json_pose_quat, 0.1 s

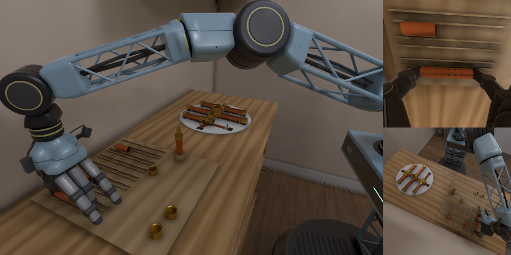R 901 342 33, -1 0 -100, -99 15 1, 103, tips 0 -65 176, 30 124 157, 0 61 178, -30 125 157. Base. Camera 498 631 437, 25 -85 -47, -96 -29 1
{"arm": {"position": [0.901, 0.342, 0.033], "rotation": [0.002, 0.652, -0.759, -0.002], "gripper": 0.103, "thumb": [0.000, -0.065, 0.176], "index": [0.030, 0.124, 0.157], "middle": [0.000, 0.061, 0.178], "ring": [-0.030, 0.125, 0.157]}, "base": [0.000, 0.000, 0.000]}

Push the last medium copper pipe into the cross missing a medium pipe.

{"arm": {"gripper": 0.085, "thumb": [0.000, -0.052, 0.176], "index": [0.030, 0.117, 0.163], "middle": [0.000, 0.040, 0.177], "ring": [-0.030, 0.118, 0.163]}}
